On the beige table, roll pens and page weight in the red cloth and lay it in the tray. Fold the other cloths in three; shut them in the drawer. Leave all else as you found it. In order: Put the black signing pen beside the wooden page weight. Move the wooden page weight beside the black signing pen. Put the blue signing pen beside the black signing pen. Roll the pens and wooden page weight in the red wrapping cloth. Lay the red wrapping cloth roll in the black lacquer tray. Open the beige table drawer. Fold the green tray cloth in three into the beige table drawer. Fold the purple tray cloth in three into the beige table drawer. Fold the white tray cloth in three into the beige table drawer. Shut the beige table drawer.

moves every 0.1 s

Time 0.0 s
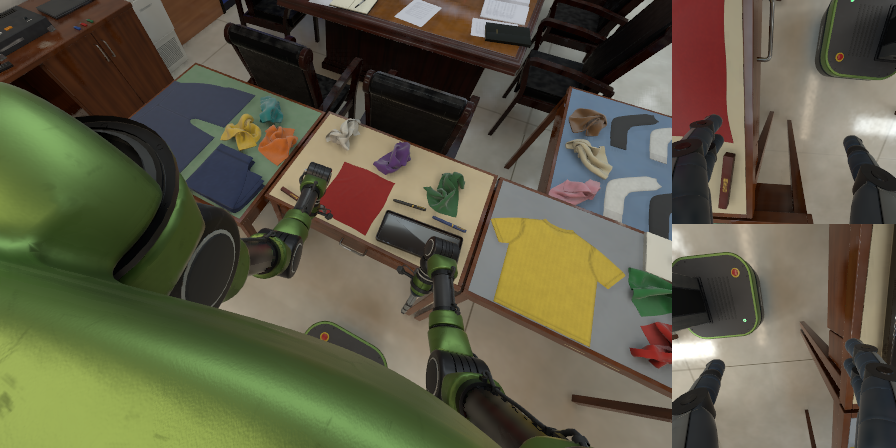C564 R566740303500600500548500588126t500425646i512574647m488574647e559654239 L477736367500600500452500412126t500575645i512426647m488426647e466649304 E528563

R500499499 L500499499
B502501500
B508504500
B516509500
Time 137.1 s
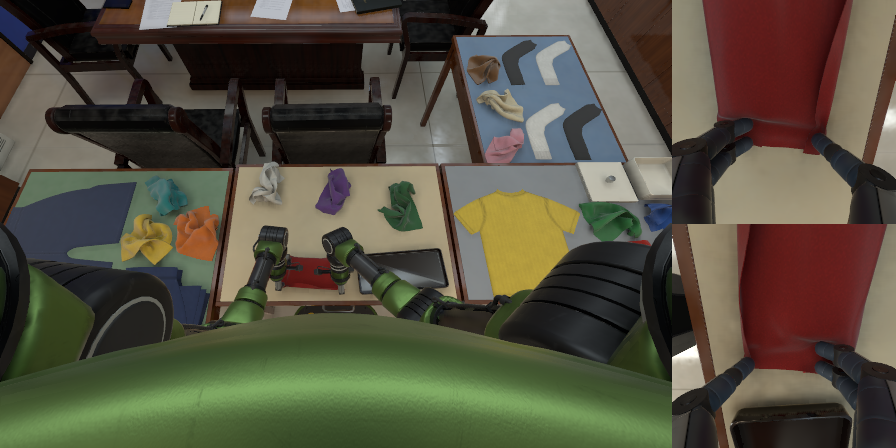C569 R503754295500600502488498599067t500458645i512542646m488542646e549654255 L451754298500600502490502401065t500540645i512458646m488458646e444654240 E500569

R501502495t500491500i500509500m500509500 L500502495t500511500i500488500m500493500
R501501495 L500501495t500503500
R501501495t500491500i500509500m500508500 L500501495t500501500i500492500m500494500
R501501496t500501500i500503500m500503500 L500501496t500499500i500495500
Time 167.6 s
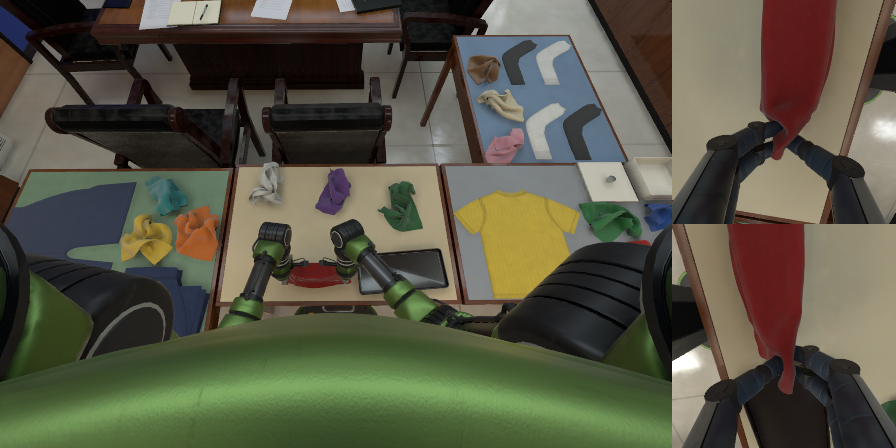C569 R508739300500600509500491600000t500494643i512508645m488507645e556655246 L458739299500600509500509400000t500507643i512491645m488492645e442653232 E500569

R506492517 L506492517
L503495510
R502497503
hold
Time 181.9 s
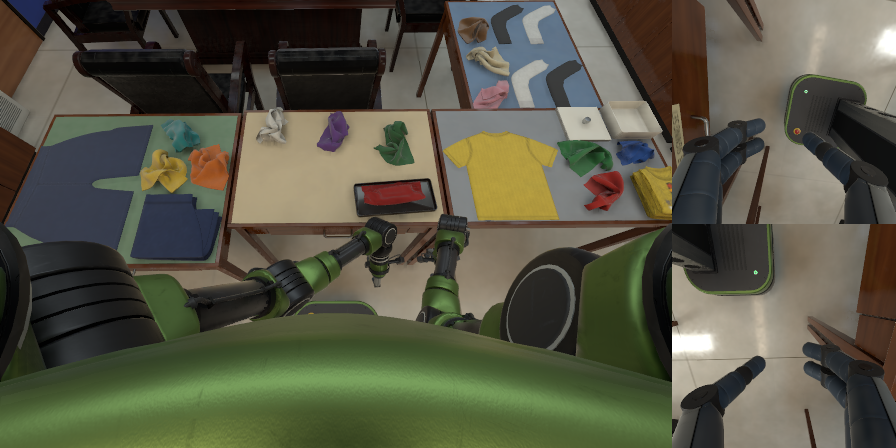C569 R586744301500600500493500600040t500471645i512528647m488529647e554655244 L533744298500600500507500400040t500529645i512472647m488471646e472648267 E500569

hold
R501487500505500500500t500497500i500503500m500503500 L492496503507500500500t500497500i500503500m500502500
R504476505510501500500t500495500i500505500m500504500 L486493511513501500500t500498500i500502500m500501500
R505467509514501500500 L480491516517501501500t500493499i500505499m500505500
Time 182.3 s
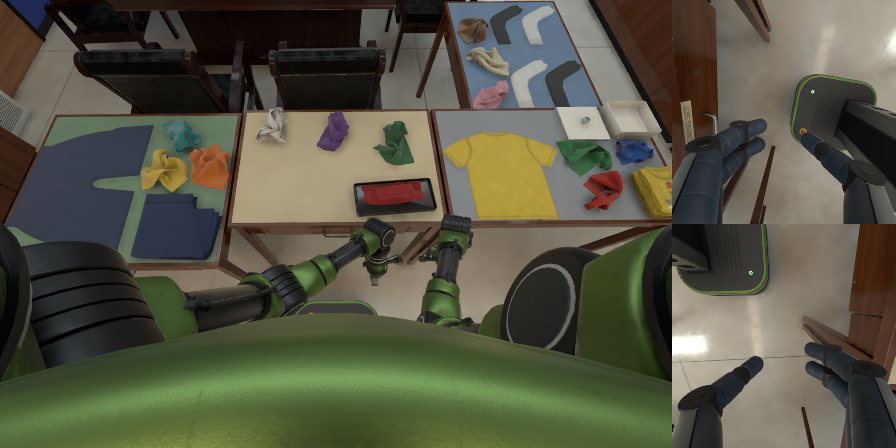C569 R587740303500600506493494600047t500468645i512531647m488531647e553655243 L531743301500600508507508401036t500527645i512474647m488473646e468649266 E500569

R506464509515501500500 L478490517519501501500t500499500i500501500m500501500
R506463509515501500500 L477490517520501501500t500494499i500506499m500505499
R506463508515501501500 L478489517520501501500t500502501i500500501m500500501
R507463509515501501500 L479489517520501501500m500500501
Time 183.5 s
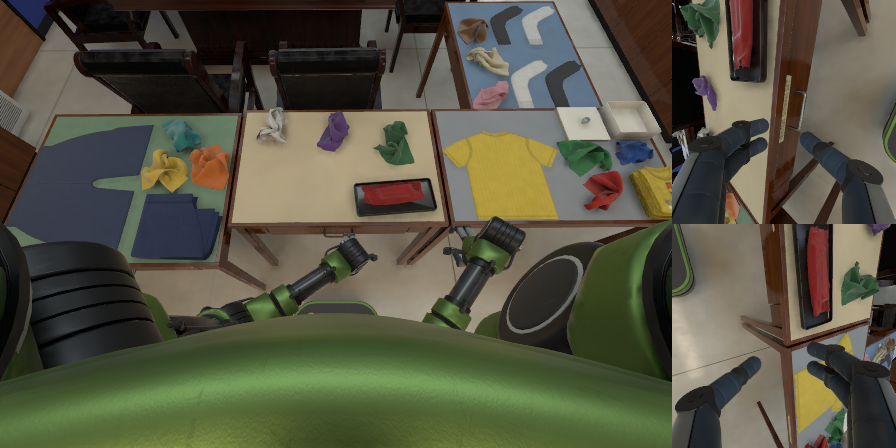C569 R594704314499584555498445584049t500466645i512533647m488532647e542652230 L510733320499573568502568427034t500526646i512475647m488475647e444655247 E500569

R506464509516501501500 L479491518520501501500
R506464509516502501500 L478491518520502501500
R506466508515502500500 L479491517519502501500
R505475506511501500500 L485493511514501500500
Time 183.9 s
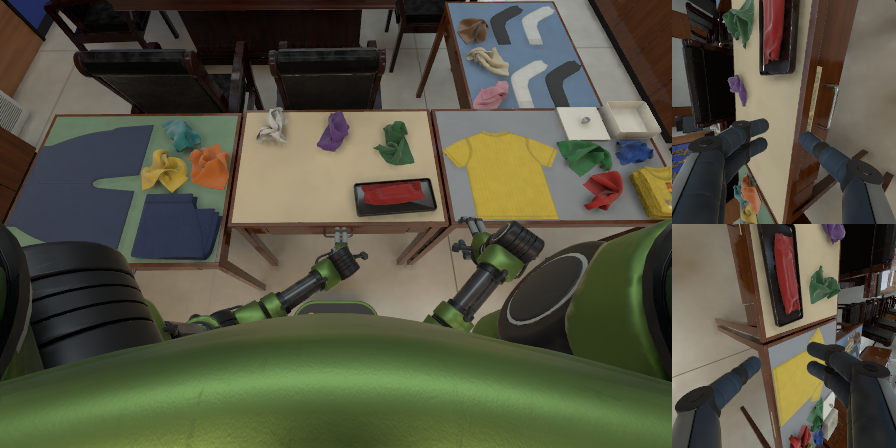C569 R596692317500573569500431573049t500466645i512533647m488532647e538651229 L503730327500557582500582443034t500526646i512475647m488475647e439654243 E500569

hold
hold
hold
hold
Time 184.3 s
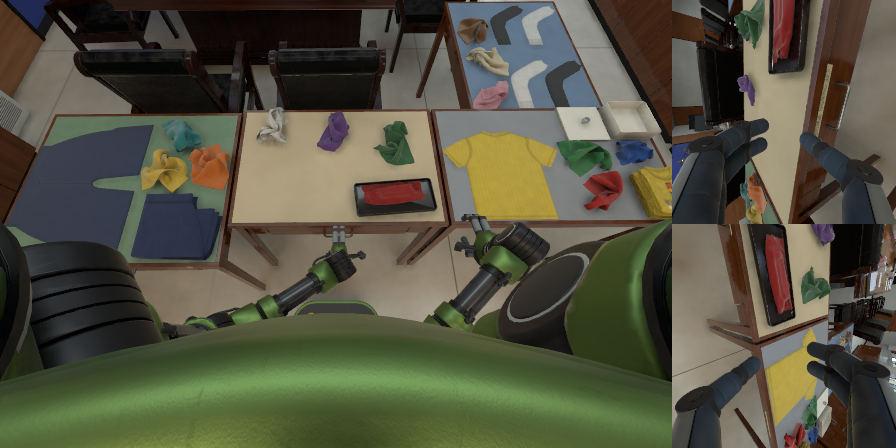C569 R597690318500570571500429570049t500466645i512533647m488532647e538651229 L502729328500553585501585447034t500526646i512475647m488475647e437654242 E500569

hold
L499500499
hold
L499500500
hold
R500500500
hold
L500500499
hold
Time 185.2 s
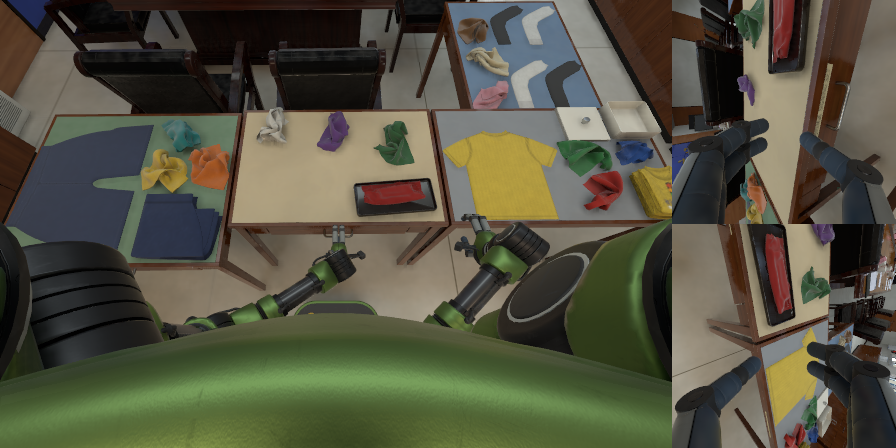C569 R597690318500570571500429570049t500466645i512533647m488532647e538651230 L502729328500553585501585447034t500526646i512475647m488475647e437654242 E500569

hold
R499502499e500503500 L499503499e500503500
R499508499e500509500 L499508499e500509500
R499516499e500516500 L499516500e500516500
R500523499e500522500 L500523500e501522500
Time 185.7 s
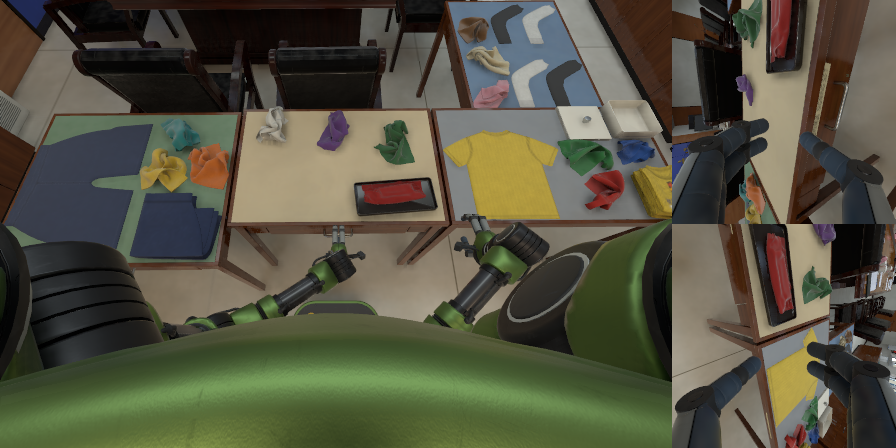C569 R597690318500570571500429570049t500466645i512533647m488532647e538651230 L502729328500553585501585447034t500526646i512475647m488475647e437654242 E500569

R500529499e500525499 L500529500e502526501
R500532499e499527499 L500532499e502527501
R500530499e500527499 L500530499e501528501
R499528499e500527500 L500528499e500527500
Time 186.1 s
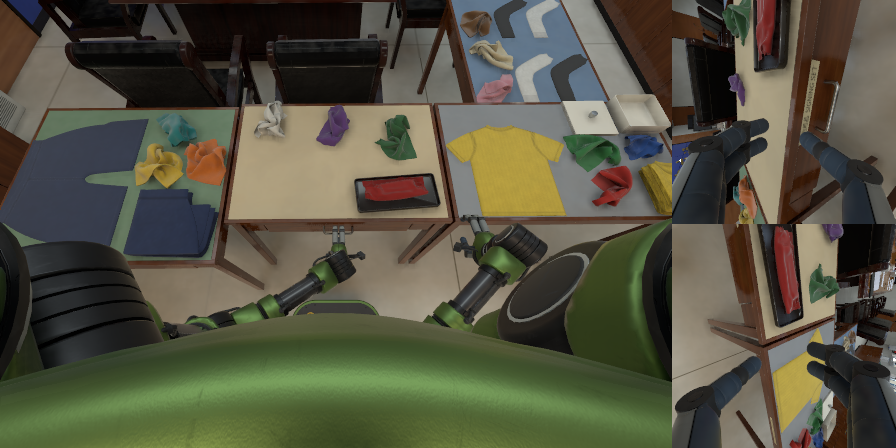C569 R597692318500570571500429570049t500466645i512533647m488532647e538651229 L502731328500553585501585447034t500526646i512475647m488475647e438654242 E500569

R499527499e500527500 L500527499e500527500
R499527499e500527500 L499527499e500527500
R500526499e500527500 L499526499e500527500
R500526499e500527500 L499526499e500527500
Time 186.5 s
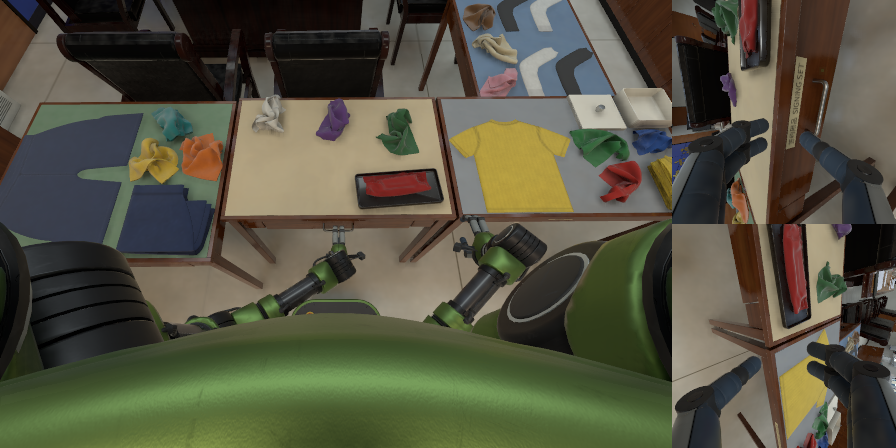C569 R597692318500570571500429570049t500466645i512533647m488532647e537651229 L502731328500553585501585447034t500526646i512475647m488475647e438654242 E500569

R500526499e500527500 L500526499e500527500
R500526500e500527500 L500526500e500527500
R499525500e500527500 L500526500e500527500
R499525500e500527500 L500526500e500527500
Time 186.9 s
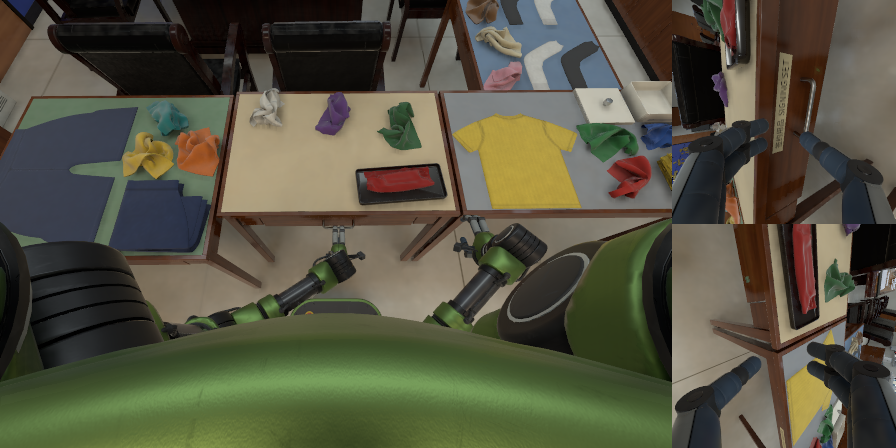C569 R597692318500570571500429570049t500466645i512533647m488532647e538651229 L502731328500553585501585447034t500526646i512475647m488475647e438654242 E500569

R499526499e500527500 L500526499e500527500
R500526499e500527500 L500526499e500527500
R500525499e500527500 L499525499e499527500
R500521499e501527501 L499521499e498527499
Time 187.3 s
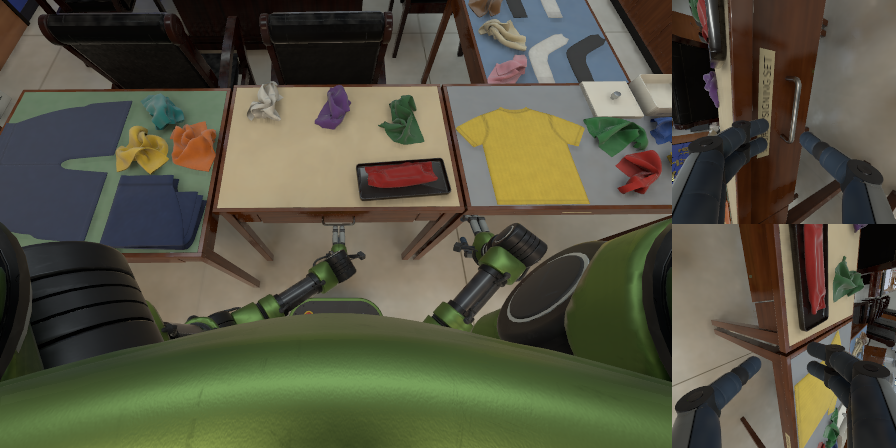C569 R597692318500570571500429570049t500466645i512533647m488532647e538651229 L502731328500553585501585447034t500526646i512475647m488475647e438654242 E500569

R500514499e501521501 L499514499e498520499
hold
L500502500
hold
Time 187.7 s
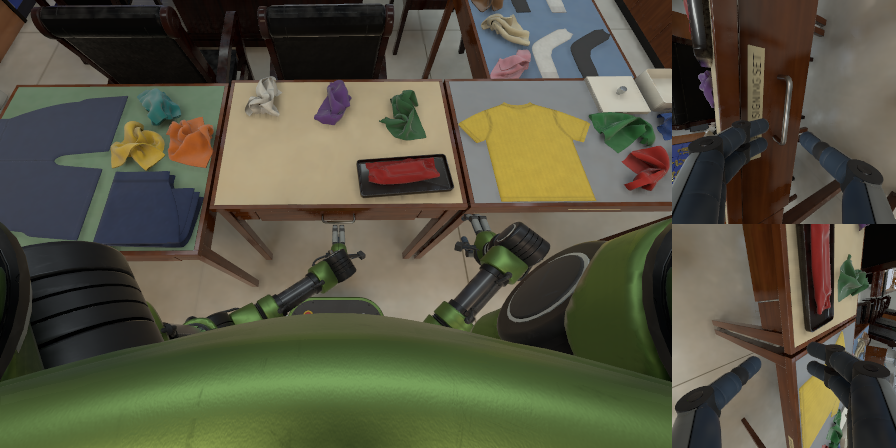C569 R597690318500570571500429570049t500466645i512533647m488532647e538651230 L502729328500553585501585447034t500526646i512475647m488475647e437654242 E500569

hold
hold
L500507510
L500514520
L501520528
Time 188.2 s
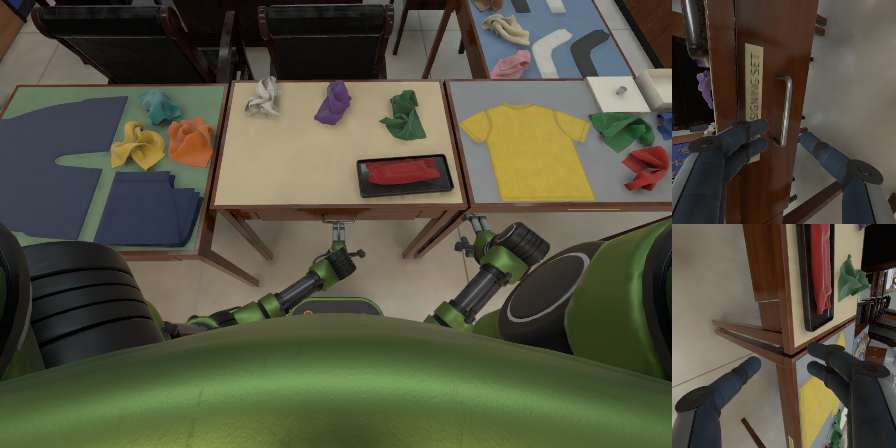C569 R597690318500570571500429570049t500466645i512533647m488532647e538651230 L502731331500553585501585447034t500526646i512475647m488475647e439654243 E500569

L500521530
L500518526
L500513521
L500510516
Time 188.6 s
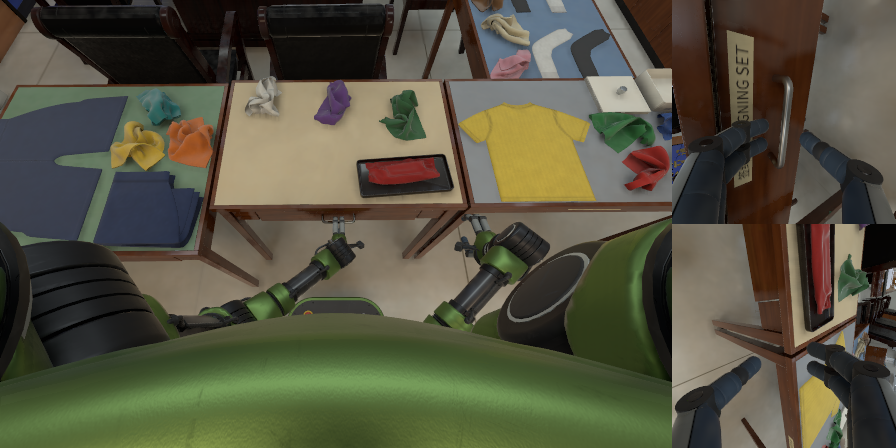C569 R597690318500570571500429570049t500466645i512533647m488532647e538651229 L502737339500553585501585447034t500526646i512475647m488475647e446655248 E500569

L499508514
L500505510
L499503505
hold
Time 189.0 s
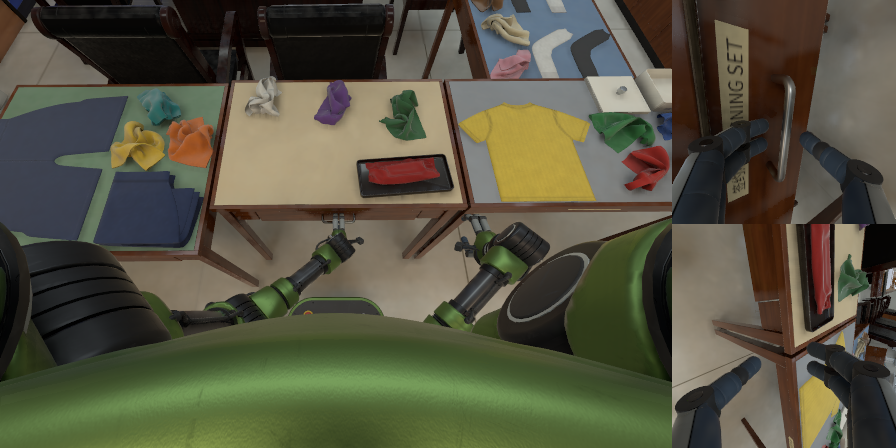C569 R597690318500570571500429570049t500466645i512533647m488532647e538651229 L502739343500553585501585447034t500526646i512475647m488475647e448655251 E500569

Lt500495500i500505500m500505500
Lm500506500
Lt500495500i500506500m500506500
Lt500495500i500506500m500506500
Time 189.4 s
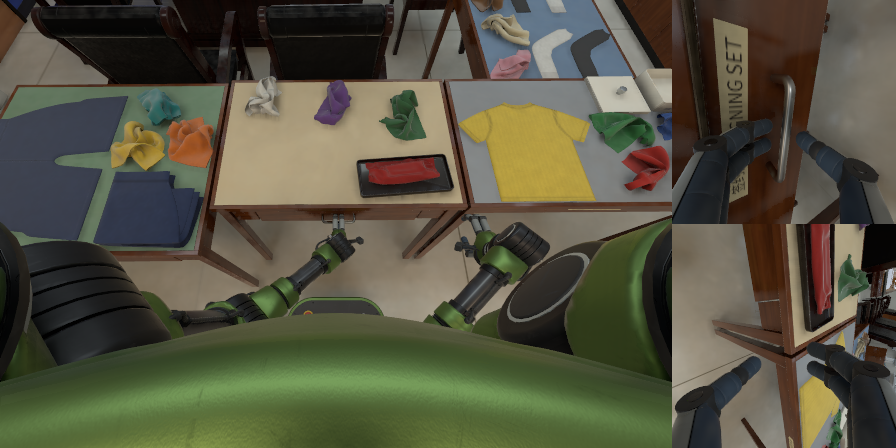C569 R597690318500570571500429570049t500466645i512533647m488532647e538651230 L502739344500553585501585447024t500521646i512480647m488480647e448655251 E500569

Lt500495500i500506500m500506500
Lt500495500i500506500m500506500
Lt500495500i500506500m500506500
Lt500495500i500506500m500506500
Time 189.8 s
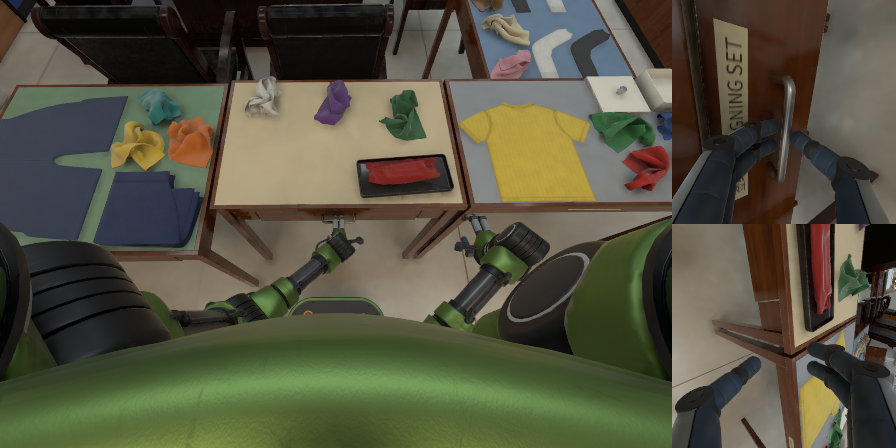C569 R597690318500570571500429570049t500466645i512533647m488532647e538651229 L502739343500553585501585447011t500515646i512487647m488487647e448655251 E500569

Lt500495500i500506500m500506500
Lt500499500i500506500m500506500
Lt500494497i500505497m500505497
Lt500482491i500514493m500514493
Lt500472484i500521488m500521488
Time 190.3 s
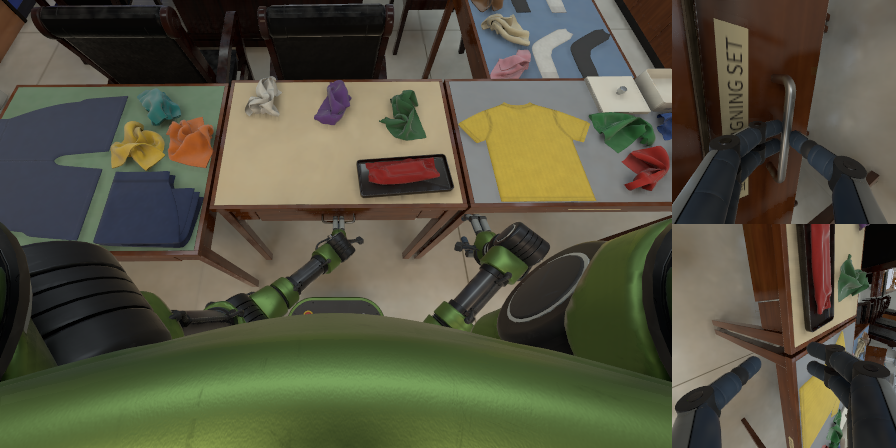C569 R597690318500570571500429570049t500466645i512533647m488532647e538651229 L502740344500553585501585447004t500512645i512491647m488491647e449655251 E500569

Lt500471482i500523487m500523487
R499499499
Lm500522488
Lt500473484
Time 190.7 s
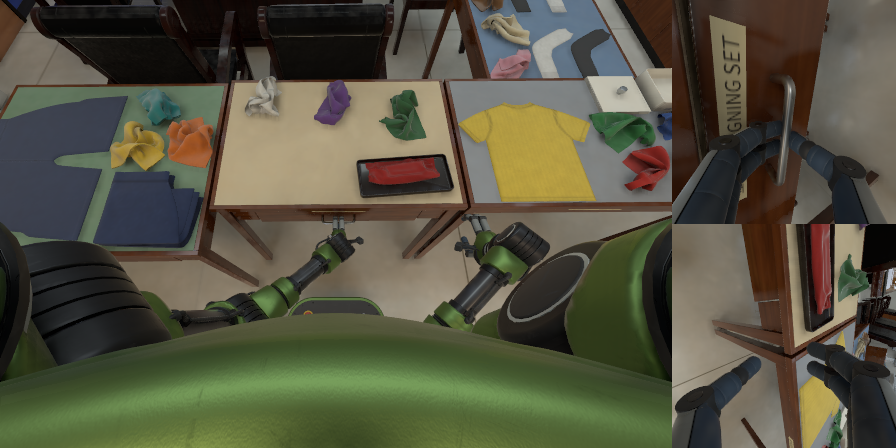C569 R597690318500570571500429570049t500466645i512533647m488532647e538651229 L502740343500553585500585447000t500509644i512495645m488495645e449654251 E500569

hold
Li500512493m500512493
hold
hold
L501495497
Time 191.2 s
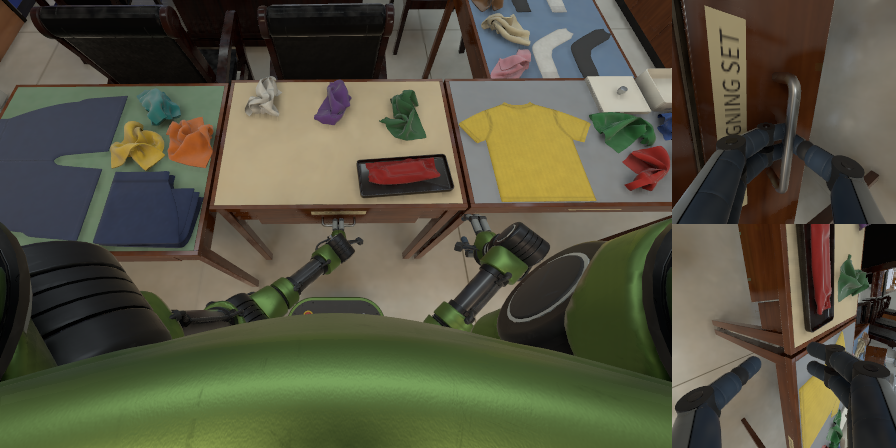C569 R597690318500570571500429570049t500466645i512533647m488532647e538651229 L502741343500553585500585447000t500507642i512501642m488502642e449654251 E500569

L501495495
L501495493
L501495491
L501495487
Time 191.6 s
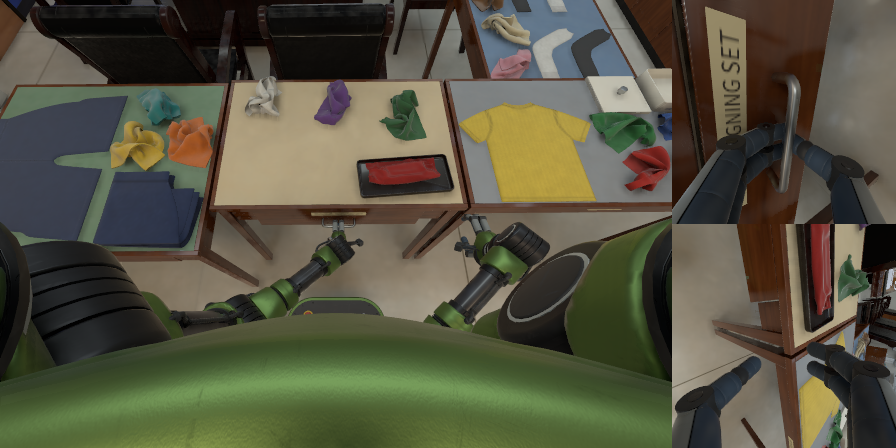C569 R597690318500571571500429571049t500466645i512533647m488532647e538651229 L502741341500553585500585447000t500507643i512501642m488502642e448655250 E500569

L501495483500500500500
L501495479
L501495477
L501495477
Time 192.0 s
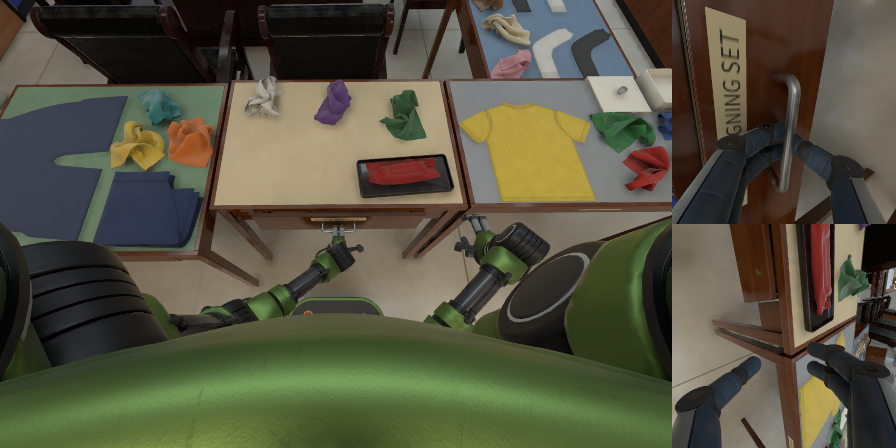C569 R597690318500570571500429570049t500466645i512533647m488532647e538651229 L502741336500552585500585448000t500507643i512501642m488502642e446655248 E500569

L501495477
L501495477
L501495478
L501495484
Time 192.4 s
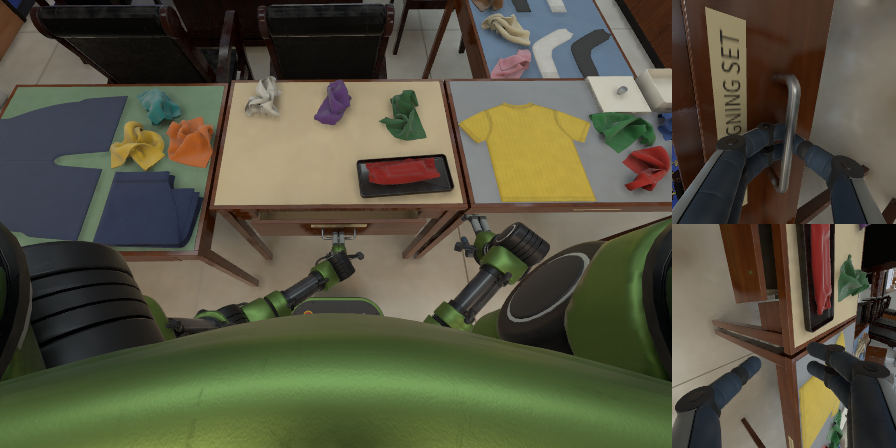C569 R597690318500570571500429570049t500466645i512533647m488532647e538651229 L502741329500552585500585448000t500507643i512501642m488502642e443655245 E500569

hold
hold
hold
hold
L501496492
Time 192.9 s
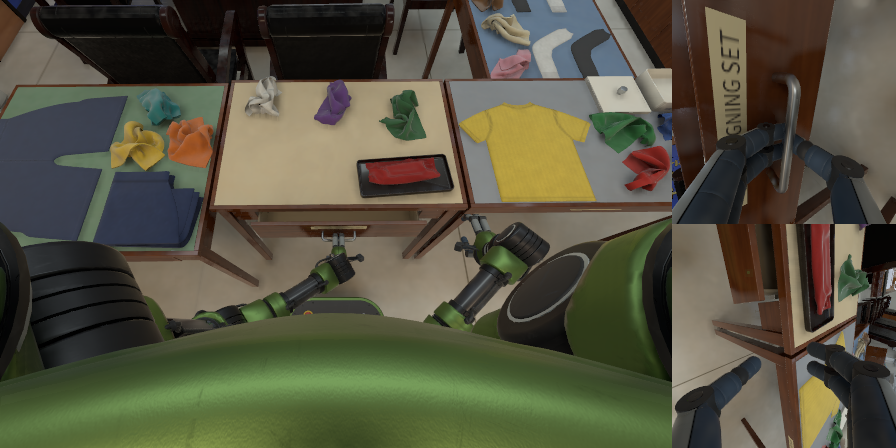C569 R597690318500571571500429571049t500466645i512533647m488532647e538651229 L502741328500552585500585448000t500507643i512501642m488502642e442655245 E500569

L500498487
L500499484
L500500482
L500500478
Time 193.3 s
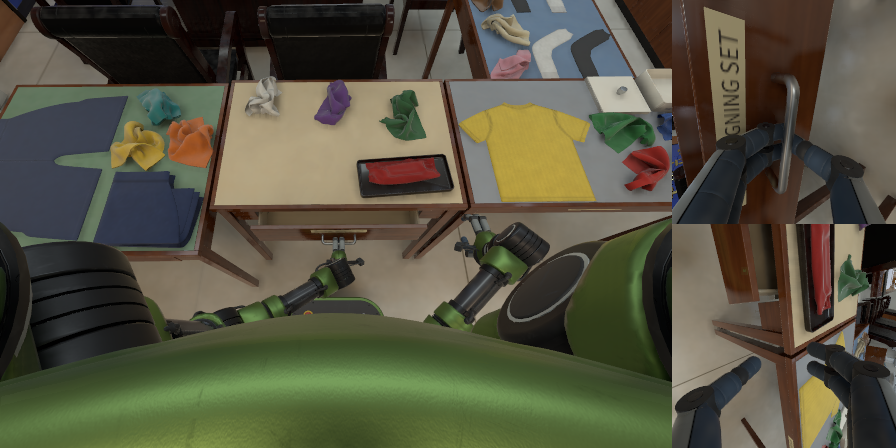C569 R597690318500570571500429570049t500466645i512533647m488532647e538651229 L502741325500552585500585448000t500506642i512501642m488501642e440655244 E500569

L500500473
L500499470i500513493
L499499468m500513493
L499499468
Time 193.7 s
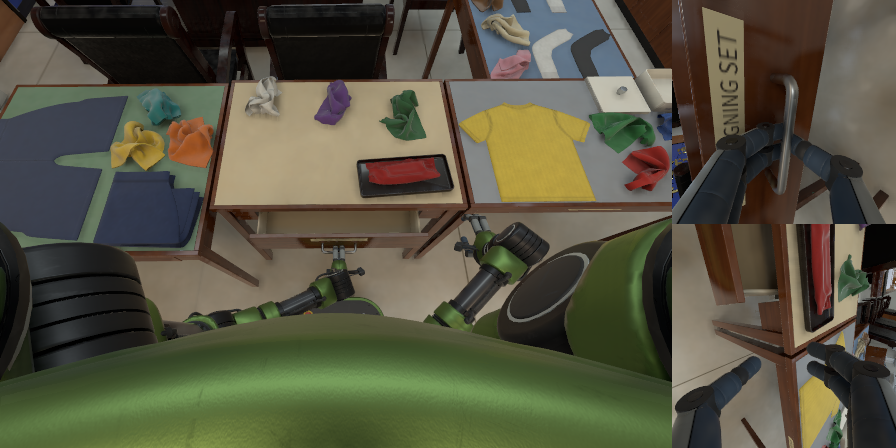C569 R597690318500570571500429570049t500466645i512533647m488532647e538651229 L502741316500552585501585448000t500505642i512501642m488501642e437654243 E500569

L499499468
L499499468
L499499468
L499499468
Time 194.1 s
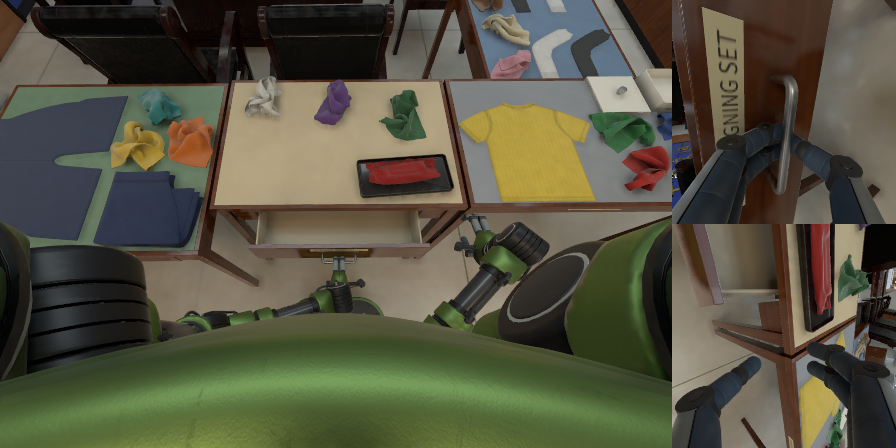C569 R597690318500570571500429570049t500466645i512533647m488532647e538651229 L503741307500552585501585448000t500505642i512501642m488501642e433654243 E500569

L499499468
L499499468
L499499468
L499499469
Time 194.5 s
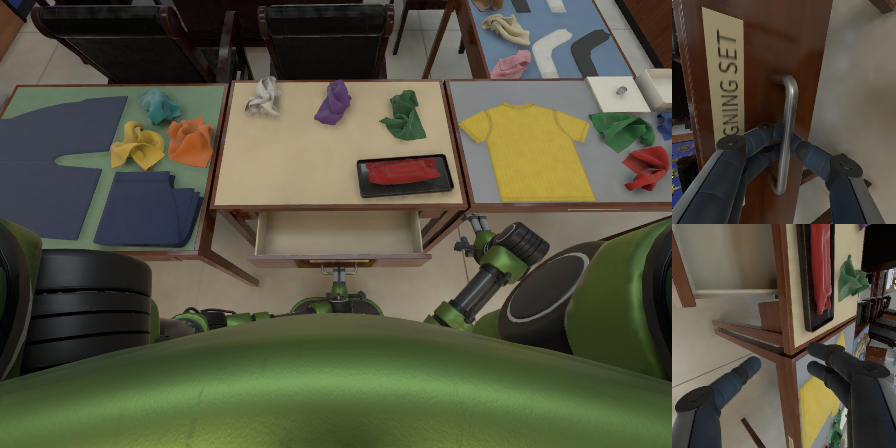C569 R597690318500570571500429570049t500466645i512533647m488532647e538651229 L503741297500552585501585448000t500505642i512501642m488501642e430653244 E500569

L499499469
L499499469
L499499469
L499499469
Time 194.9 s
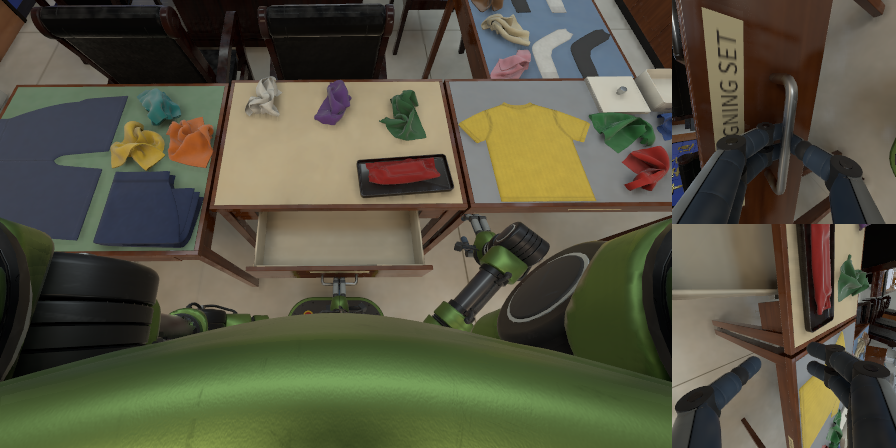C569 R597690318500570571500429570049t500466645i512533647m488532647e538651229 L503741288500552585501585448000t500505642i512501642m488501642e428653247 E500569

L498499470
L498499478
hold
hold
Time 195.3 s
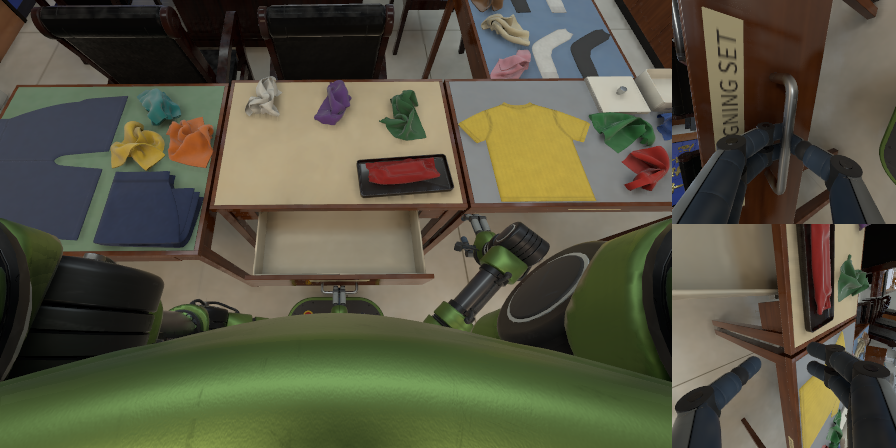C569 R597690318500570571500429570049t500466645i512533647m488532647e538651229 L503741282500552585501585448000t500505642i512501642m488501642e428653249 E500569

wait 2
Lt500490495i500504498m500503498
Lt500504502i500494502m500493502
Lt500514503i500484503m500484503
Lt500522502i500478503m500478503
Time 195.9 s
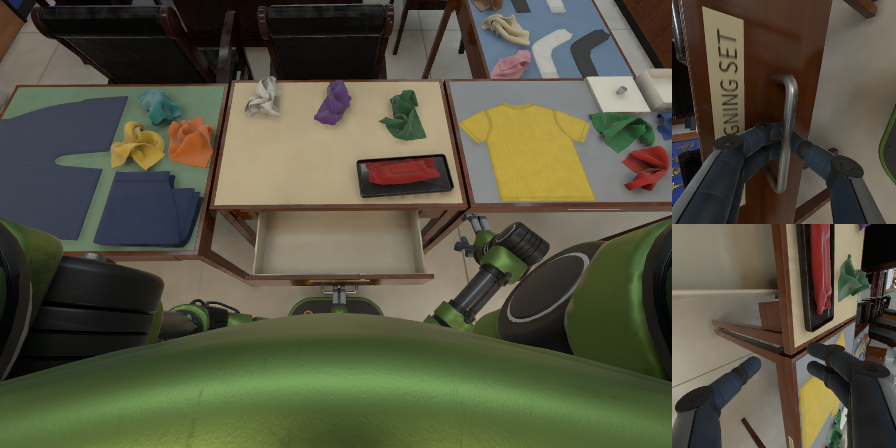C569 R597690318500570571500429570049t500466645i512533647m488532647e538651230 L502741281500553585501585447000t500510644i512495644m488495644e428653249 E500569

L499500499i500480502m500480502
Lt500510500i500487501m500487501
Lt500503501
Lm500496501
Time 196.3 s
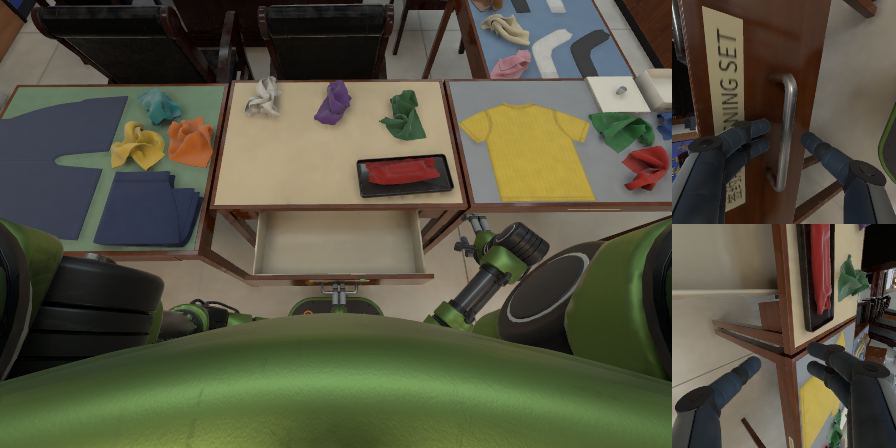C569 R597690318500570571500429570049t500466645i512533647m488532647e538651230 L502741281500553585500585447034t500527645i512476646m488477646e428653249 E500569

L499494495i500497501
L499485486i500496501m500496501
L497475480i500498501
L496468482499499498500m500499500
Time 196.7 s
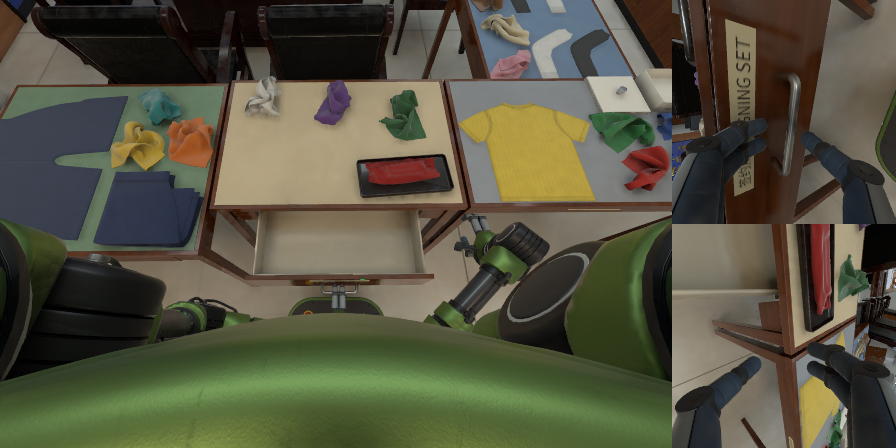C569 R597690318500570571500429570049t500466645i512533647m488532647e538651230 L502736277500553585500585447037t500527646i512473647m488473647e426653250 E500569

L494463488498498497500i500501500m500501500
L493460495497497496500
R497498503500503502500t500502499i500498499m500497499 L492458500497497496500
R492497510499508506500t500507499i500494499m500494499 L492457506497497496500
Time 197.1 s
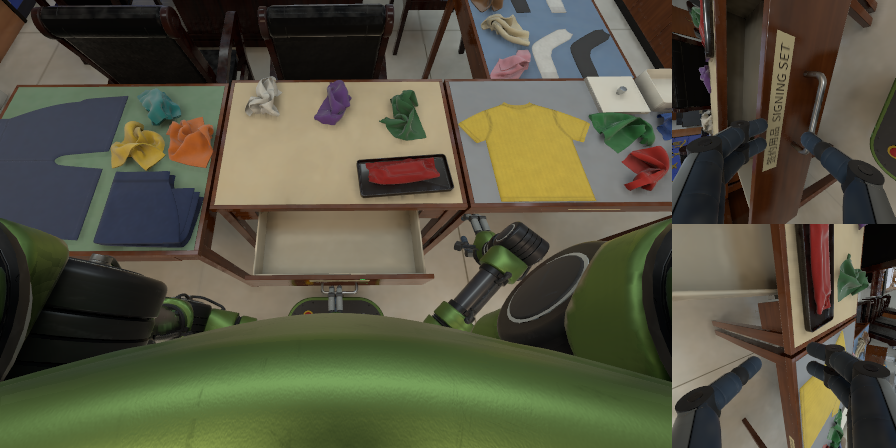C569 R596690319500570571502429570047t500468645i512532646m488531647e538651230 L500723275500556583506583444036t500527646i512474647m488474647e419651252 E500569

R487495516498512510500t500503500i500498500m500497500 L491457513497495494500t500505500i500495500m500495500
R485494519498515513500t500499500m500501500 L491458521497491490500
R484493520498516514500t500497500 L491459529496488486500
R484493521498516514500t500498501i500501500 L491459536496487483500
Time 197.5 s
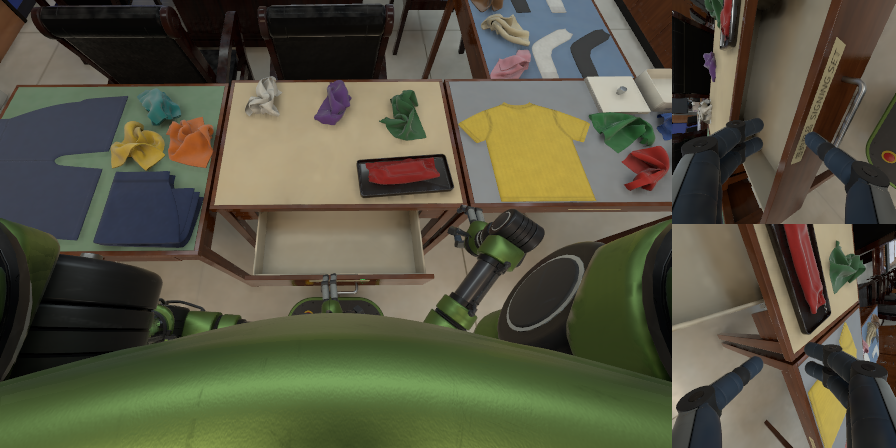C569 R592688325502572569523432570045t500468645i512530647m488530646e542652231 L497710282499560580521578441045t500532646i512469647m488469647e410648249 E500569

R484493521498516514500 L490459540496486482500
R484493521498516514500 L490459543496486482500
R484493521498516514500 L491460544496486482500
R484493520498515514500 L493462544496486482500
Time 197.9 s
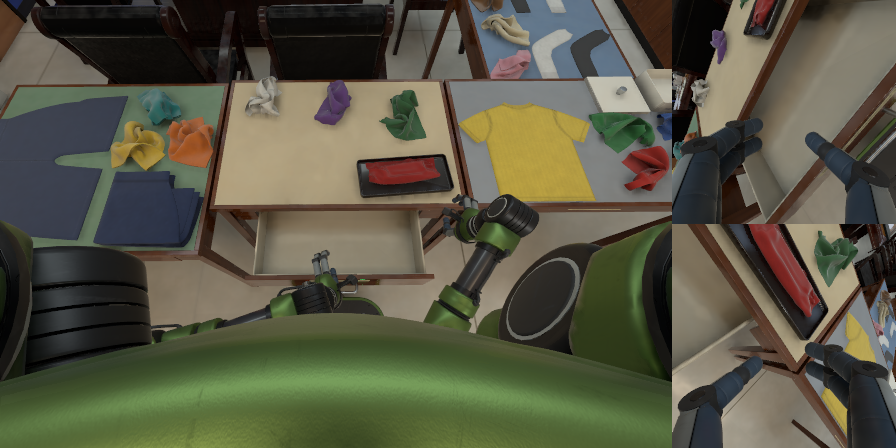C569 R586686332504574567546439565046t500468646i512531647m488531646e547654235 L494697296499565576545568442046t500532646i512469647m488469647e406645235 E500569

R484493521499515514500 L496467545496485483500
R484494521499516514500 L500473546497485484500
R484493521499516514500 L505479548497484485500
R484493521498516514500 L508484549497484486500
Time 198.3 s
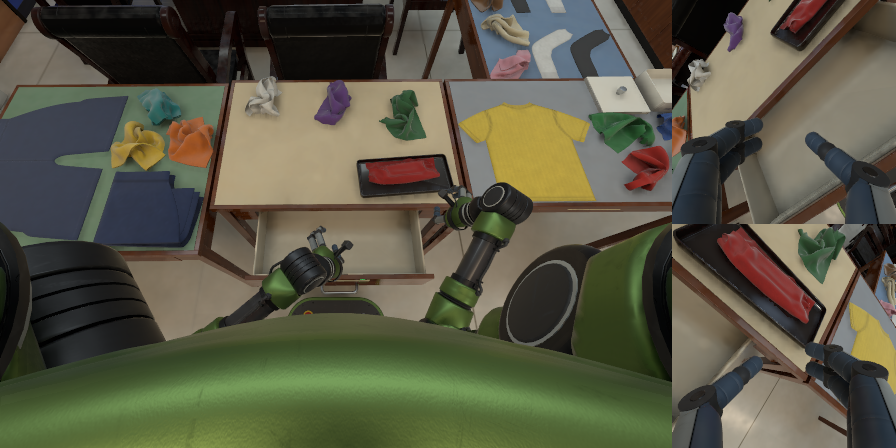C569 R581684339504576565566449555046t500468646i512531647m488531646e550654239 L494688311499569572566555449046t500532646i512469647m488469647e416647225 E500569

R484493521498516514500 L510487549496484486500
R484493521498516514500 L510489549496485486500
R483493521499516514500 L510489549496485486500
R483493521499516514500 L510489549496484486500
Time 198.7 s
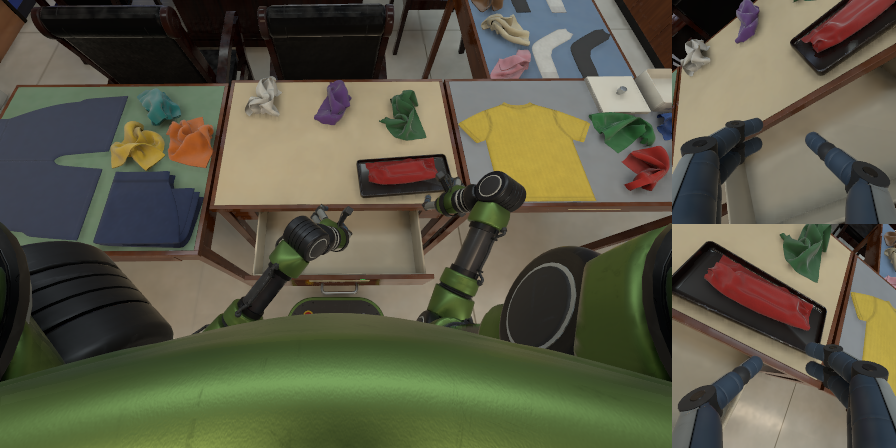C569 R576682346504578562582462543046t500468646i512531647m488531646e553655243 L498685327497573568582541460046t500532646i512469647m488469647e429652229 E500569

R483493520499516514500 L511489549496484486500
R484493520499516514500 L511489549496484486500
R484493520498515514500 L511489549496484486500
R484493520498516514500 L511489549496484486500
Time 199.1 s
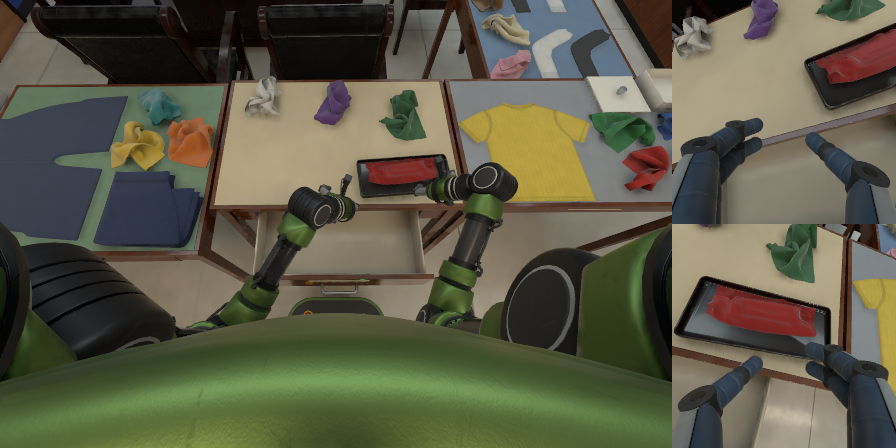C569 R571680353503580560593476527046t500468646i512531647m488531646e555655247 L501681344497577564593525474046t500532646i512469647m488469647e440654240 E500569

R484492521499516514500 L511489549496485486500
R484493520499516514500 L511489549496485486500
R483492520499516513500 L511489548496485486500
R483492520499516513500 L511489548496484486500
